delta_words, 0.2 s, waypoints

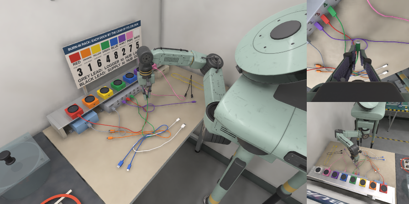R -41 625 746, 1 100 0, 98 -1 22, 11. Base. Camera 1582, 0 67 74, 100 1 0

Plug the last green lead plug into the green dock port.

R left 19 up 5 away 13 ccw 10 close 5
